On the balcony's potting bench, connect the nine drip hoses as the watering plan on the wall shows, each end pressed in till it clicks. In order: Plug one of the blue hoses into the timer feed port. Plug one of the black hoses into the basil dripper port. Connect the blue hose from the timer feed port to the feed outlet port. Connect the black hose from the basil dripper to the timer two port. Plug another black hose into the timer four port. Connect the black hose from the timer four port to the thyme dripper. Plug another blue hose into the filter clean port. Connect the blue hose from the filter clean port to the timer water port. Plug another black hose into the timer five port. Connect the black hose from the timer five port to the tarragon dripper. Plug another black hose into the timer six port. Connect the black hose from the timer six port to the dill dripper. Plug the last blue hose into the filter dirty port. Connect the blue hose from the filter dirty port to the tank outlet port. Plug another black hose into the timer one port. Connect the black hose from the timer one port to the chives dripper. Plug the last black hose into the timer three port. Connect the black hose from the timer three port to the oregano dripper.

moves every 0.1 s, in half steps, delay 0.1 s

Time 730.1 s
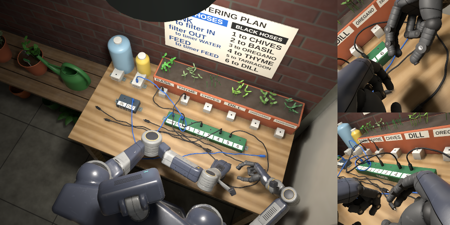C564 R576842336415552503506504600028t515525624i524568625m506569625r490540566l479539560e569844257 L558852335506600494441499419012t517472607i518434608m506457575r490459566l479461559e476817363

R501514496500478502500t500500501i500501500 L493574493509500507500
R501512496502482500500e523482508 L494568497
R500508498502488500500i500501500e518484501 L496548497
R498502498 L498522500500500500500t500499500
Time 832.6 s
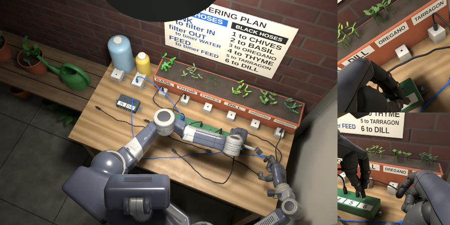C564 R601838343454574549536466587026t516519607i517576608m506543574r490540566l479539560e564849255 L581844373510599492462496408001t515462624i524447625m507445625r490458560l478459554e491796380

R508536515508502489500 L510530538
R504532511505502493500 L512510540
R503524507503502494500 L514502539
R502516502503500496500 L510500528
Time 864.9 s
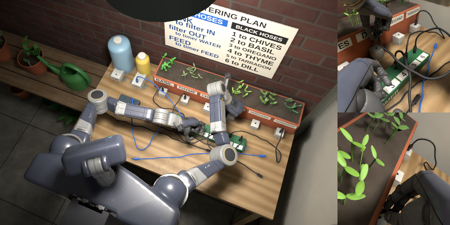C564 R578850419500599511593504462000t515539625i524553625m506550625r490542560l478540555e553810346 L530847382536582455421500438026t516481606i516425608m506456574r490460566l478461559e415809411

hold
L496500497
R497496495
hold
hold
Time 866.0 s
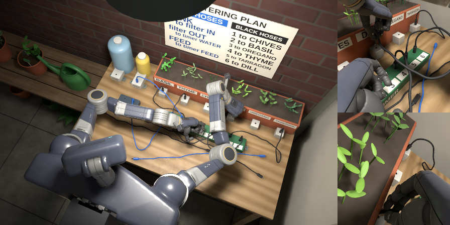C564 R578851418502600507592501462000t515539625i524553625m506550625r490542560l478540555e553810347 L530847382536582455421500438026t516481606i516425608m506456574r490460566l478461559e415809411

hold
R498500498
hold
R496498497
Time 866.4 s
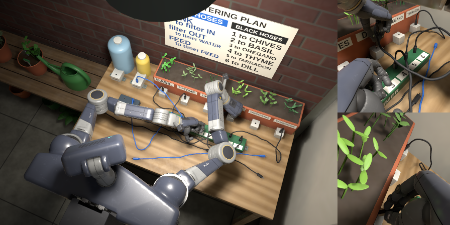C564 R577852417503600503592498462000t515539625i524553625m506550625r490542560l478540555e552810348 L530847382536582455421500438026t516481606i516425608m506456574r490460566l478461559e415809411

hold
R498498500
R500496510
R501492520
R500494514
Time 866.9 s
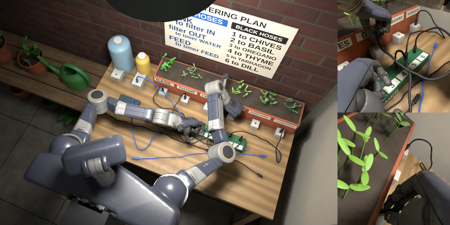C564 R577852418503600503592498462000t515539625i524553625m506550625r490542560l478540555e551809349 L530847382536582455421500438026t516481606i516425608m506456574r490460566l478461559e415809411

hold
hold
hold
hold
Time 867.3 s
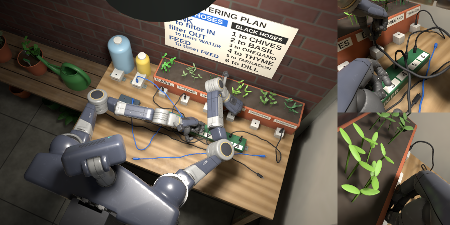C564 R578851420503600503592498462000t515539625i524553625m506550625r490542560l478540555e550808351 L530847382536582455421500438026t516481606i516425608m506456574r490460566l478461559e415809411

R498498500
R499500504
R503502509
hold
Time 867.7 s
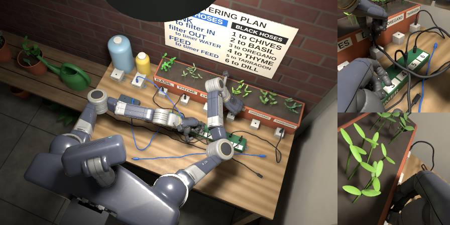C564 R578852421503600503592498462000t515539625i524553625m506550625r490542560l478540555e550808351 L530847382536582455421500438026t516481606i516425608m506456574r490460566l478461559e415809411

R501500506
L500500500500502502500
hold
L500500500500500500500
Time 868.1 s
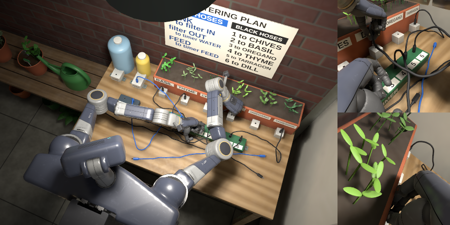C564 R578852421503600503592498461000t515539625i523552625m506549625r490542560l478540555e549808352 L530847382535582454421500439026t516481606i516425608m506456574r490460566l478461559e415809411

hold
L498500500
R501500506
R509502509
R515502510
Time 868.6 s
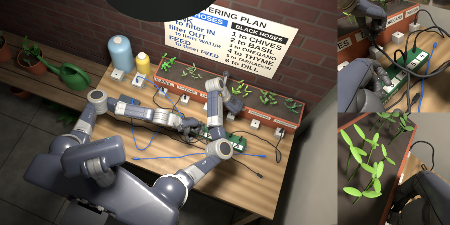C564 R578852421503600503592498461000t515539625i523552625m506549625r490542560l478540555e549808352 L530847382535582455421500439026t516481606i516425608m506456574r490460566l478461559e415809411

R512502512
Rt501507498
R510502512
hold
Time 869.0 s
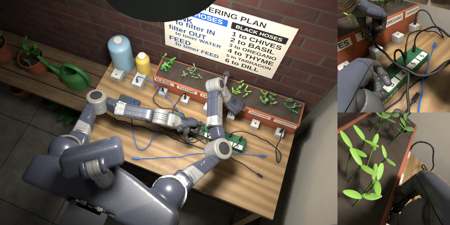C564 R579852421504600503592498461000t514538625i523550625m506548624r490542560l478540555e549808352 L529846382535582455421500439026t516481606i516425608m506456574r490460566l478461559e415809411

hold
R506498503
R499494496
R494490489
R491486482
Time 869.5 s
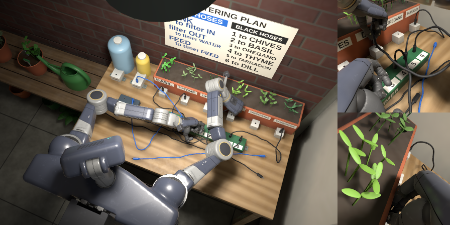C564 R578852421504600504592498462000t514538625i523551625m506549625r490542560l478540555e550808351 L530847382535582454421500439026t516481606i516425608m506456574r490460566l478461559e415809411

R492488485 Ll501501500
hold
hold
hold
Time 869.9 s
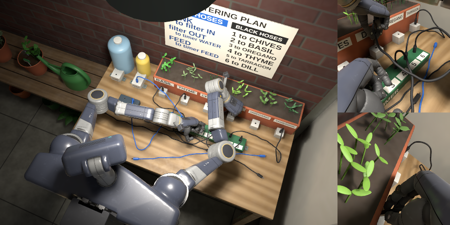C564 R578850419503600503593498462000t515539625i524552625m506549625r490542560l478540555e551809349 L530847382535582454421500439026t516481606i516425608m506456574r490460566l479461559e415809411

hold
hold
hold
L498476516503500494500e493484507
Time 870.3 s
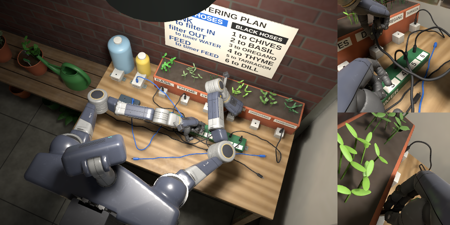C564 R578850419503600503592498462000t515539625i524552625m506549625r490542560l478540555e551809349 L530847382535582454421500439026t516481606i516425608m506456574r490460566l479461559e415809411

L497454536507500491500
L495448558512500486500
L497454572515500480500
L497468585515500478500e465498505
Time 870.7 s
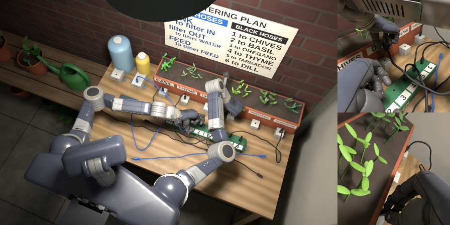C564 R578850418503600503592498462000t515539625i524552625m506549625r490542560l478540555e551809349 L530838392542582460421511439026t516481606i516425608m506456574r490460566l479461559e412805413

L497486589516500476500e465504503
L496500590518500476500e468512499
L497510587518500476500e474512498
L497508570513500480500
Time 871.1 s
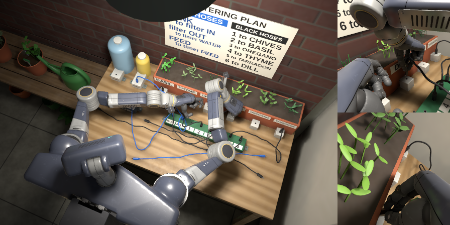C564 R578850419503600503592498462000t515539625i524552625m506549625r490542560l478540555e551809349 L530836415557577472425534443026t516481606i516425608m506456574r490460566l479461559e403806413

L496506550510498485500
L498502526
L499502506502500498500
hold
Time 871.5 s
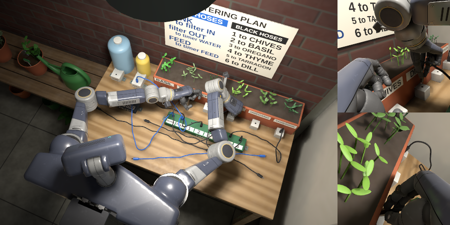C564 R577850419503600503592498462000t515539625i524552625m506549625r490542560l478540555e551809349 L530837423562574476428542444026t516481606i516425608m506456574r490460566l479461559e401808413

hold
hold
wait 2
L497496493
hold
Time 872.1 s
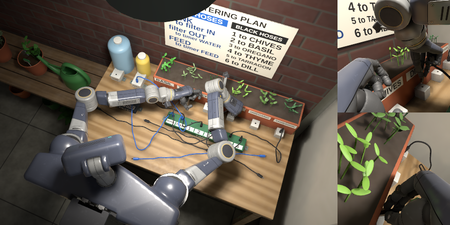C564 R578850419503600503592498462000t515539625i524552625m506549625r490542560l478540555e551809349 L530837423562574476428542444026t516481606i516425608m506456574r490460566l479461559e402808413

hold
hold
R505508495
R511518494
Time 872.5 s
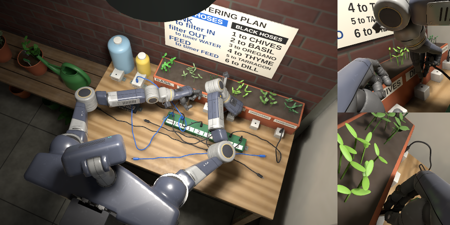C564 R578850419503600503592498462000t515539625i524552625m506549625r490542560l478540555e551809349 L530837422562574475428542444026t516481606i516425608m506456574r490460566l479461559e401807413

R509514493
hold
hold
hold
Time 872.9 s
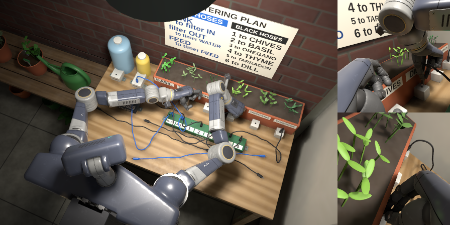C564 R580853418503600503592498462000t515539625i524552625m506549625r490542560l478540555e552810348 L530837422562574475428542444026t516481606i516425608m506456574r490460566l479461559e401807413

hold
R496496499
R492494497
R488492496
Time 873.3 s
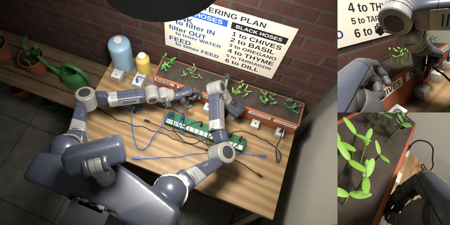C564 R579853418503600503592498462000t515539625i524552625m506549625r490542560l478540555e551810348 L530837422562574475428542444026t516481606i516425608m506456574r490460566l479461559e401807413

R484494496e499494504
R483496495
hold
hold
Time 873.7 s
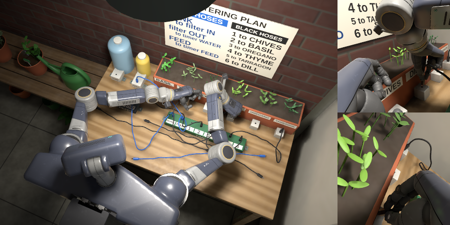C564 R576852417503600503593498462000t515539625i524552625m506549625r490542560l478540555e552810348 L530837422562574475428542444026t516481606i516425608m506456574r490460566l479461559e401807413

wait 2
R498500498
R500502498
R500506500
R500508500
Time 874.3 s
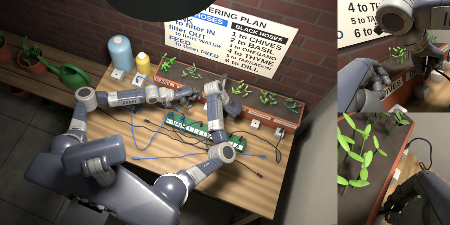C564 R577852417503600503592498462000t515539625i524552625m506549625r490542560l478540555e552810348 L530837422562574475428542444026t516481606i516425608m506456574r490460566l479461559e401807413

hold
R498502498
hold
hold
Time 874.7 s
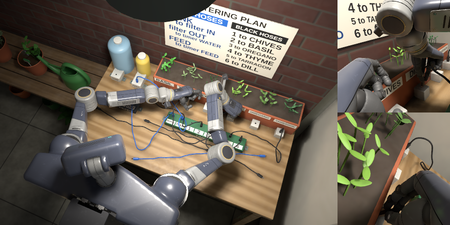C564 R577853417503600503592498462000t515539625i524552625m506549624r490542560l478540555e551810348 L530837422562574476428542444026t516481606i516425608m506456574r490460566l479461559e401807413

R498502500
hold
R500504502
R501504504
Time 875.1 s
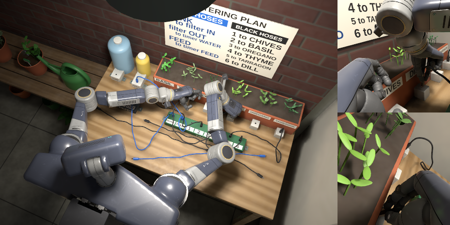C564 R577853418503600503592498462000t515540625i524552625m506549624r490542560l478540555e551810348 L530837422562574476428542444026t516481606i516425608m506456574r490460566l479461559e401807413

R501506504
R502508502 L500500498
R502508502
hold
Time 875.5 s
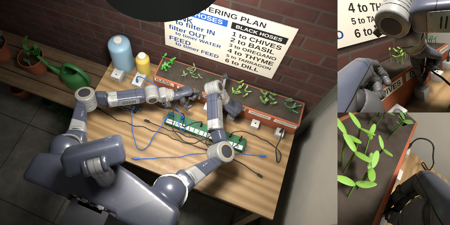C564 R577854419503600503593498462000t514540624i524553625m506547623r490542560l478540555e551810349 L530837422562574476428542444026t516481606i516425608m506456574r490460566l479461559e402807413

hold
hold
hold
R498510500
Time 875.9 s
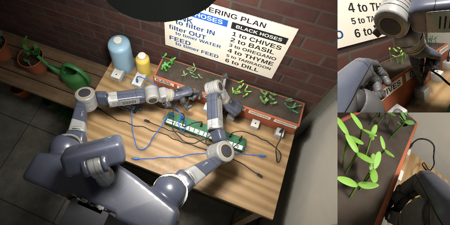C564 R577854419503600503593498462000t515540624i524553625m506547623r490542560l478540555e550810349 L530837422562574476428542444026t516481606i516425608m506456574r490460566l479461559e402807413

R498512502
R498512500
R498514498
hold
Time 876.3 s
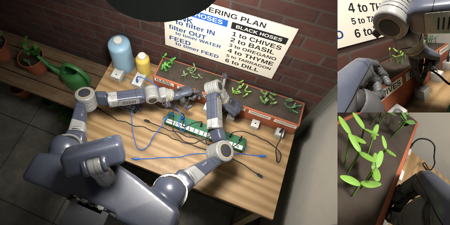C564 R577854420504600503593498462000t515540624i524553625m506546623r490542560l478540555e550810350 L530837422562574476428542444026t516481606i516425608m506456574r490460566l479461559e402807413

hold
hold
hold
hold
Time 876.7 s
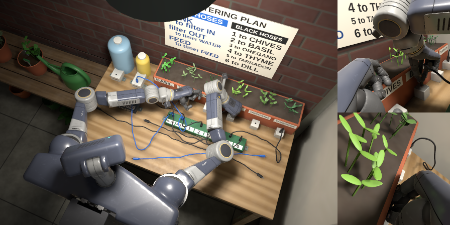C564 R577854420504600504593498462000t516540624i524553625m506546622r490542560l478540555e550810350 L530837422562574476428542444026t516481606i516425608m506456574r490460566l479461559e402807413

hold
hold
hold
hold
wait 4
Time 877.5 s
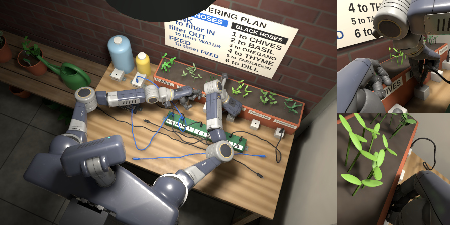C564 R577855420504600503593498462000t516540624i524553625m506546622r490542560l478540555e550810350 L530837422562574476428542444026t516481606i516425608m506456574r490460566l479461559e402807413

R501516496
R501520494
R501520494
R501520494498500502500
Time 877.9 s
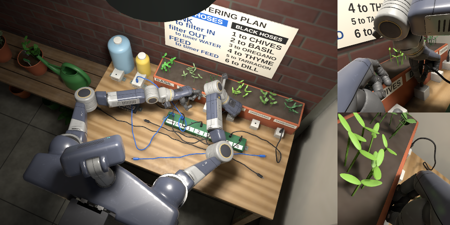C564 R577855419504600504593498462000t516540624i524553625m506545622r490542560l478540555e550810349 L530837422562574476428542444026t516481606i516425608m506456574r490460566l479461559e402807413

R501520496
hold
hold
hold
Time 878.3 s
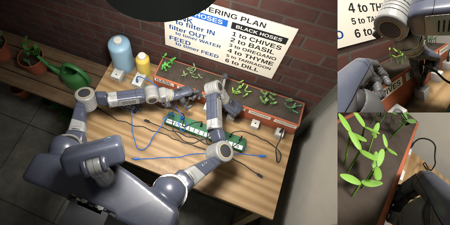C564 R577855419504600503593498462000t516540624i524554626m506545622r490542560l478540555e550810350 L530837422562574476428542444026t516481606i516425608m506456574r490460566l479461559e402807413

hold
hold
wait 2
R501532494
R501542492
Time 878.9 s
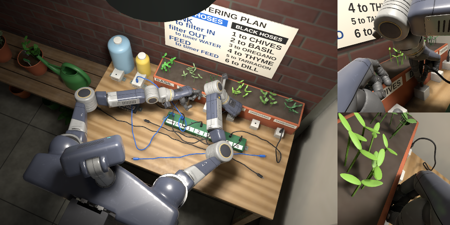C564 R577855419504600503593497462000t516540624i524554626m506545622r490542560l478540555e550810350 L530837422562574476428542444026t516481606i516425608m506456574r490460566l479461559e402807413

R499542492
hold
hold
hold
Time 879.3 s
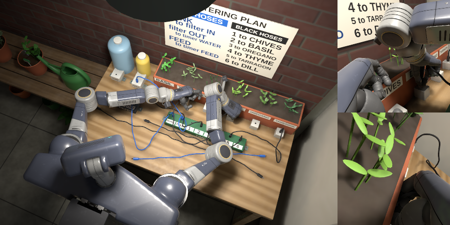C564 R577859419504600503593498462000t516539625i525557627m506544622r490542560l478540555e549813349 L530837423562574475428542444026t516481606i516425608m506456574r490460566l479461559e402807413

hold
hold
hold
hold
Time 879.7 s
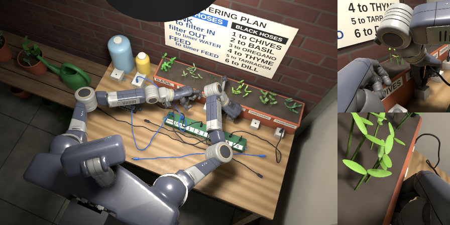C564 R577859419504600503593498462000t516539625i525557627m506544622r490542560l478540555e549813349 L530837422562574476428542444026t516481606i516425608m506456574r490460566l479461559e402807413

hold
hold
R499504496
R498498498t499505499i498493498r500500501l501500501
R498496498t499504499
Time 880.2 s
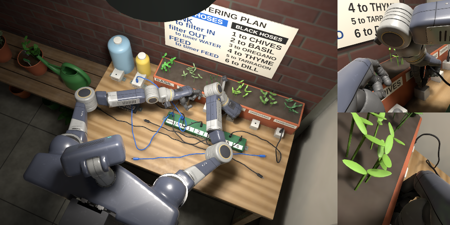C564 R577859419504600503593498462000t517539625i526558627m506544622r490542560l478540555e549813349 L530837422562574476428542444026t516481606i516425608m506456574r490460566l479461559e402807413

R497494495m501505503r500499502
Rl500499501
R499492496t499503499
Rr499500501l500499501
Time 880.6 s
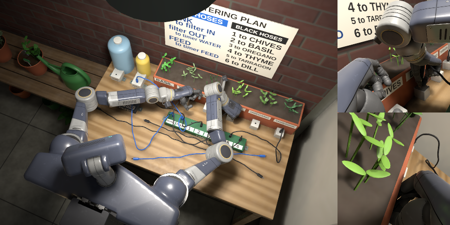C564 R577859419503600503593498462000t517539625i526558627m506545622r491541562l479540556e550812349 L530837423562574475428542444026t516481606i516425608m506456574r490460566l479461559e402807413

Ri497493498l500500501
Rr500500501
Rt498503499
R499492496t498504499i498492498 L497498495
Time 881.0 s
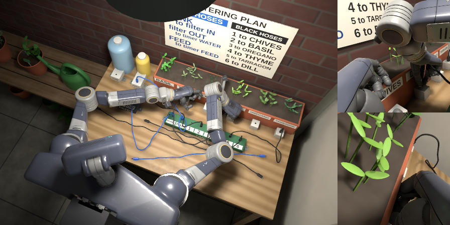C564 R577859419503600503593498462000t517539625i526559627m506545623r490541563l478539557e550812349 L530837423562574475428542444026t516481606i516425608m506456574r490460566l479461559e401807413

R499472496t499505498i498491497r500500499 L492496497
R497452495t499506498m500503502l501500499 L486494496
R491440493504494501500r500500498e517476493 L484492498
R488436488506486499500l500501498 L482492499
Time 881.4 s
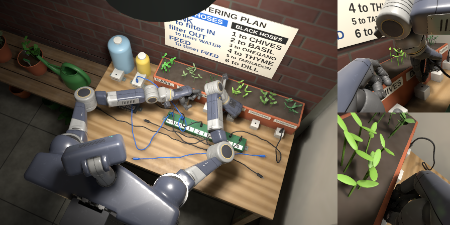C564 R577853418503600503593498462000t517540625i526558627m506545623r490541563l479539557e551810349 L529836422562574475428542444026t516481606i516425608m506456574r490460566l479461559e400807413

R483444479510476498500 L482492499
R478454474514468498500 L480490499
R476460470514466498500 L478490499
R474460470514466498500 L478490499e482492501
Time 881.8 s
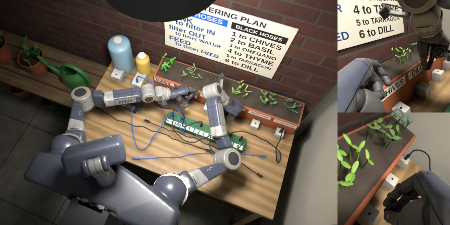C564 R574841415503599512598499479000t516540625i526557627m506545623r490541561l478540555e558810340 L525835423562574476428542444026t516481606i516425608m506456574r490460566l479461559e396807413

R474462472516466498500 L478490501
R474464472516466498500e521510441 L478490501
R472472469514466498500e518512438 L478492501
R469478467514466498500e510520437 L478490499
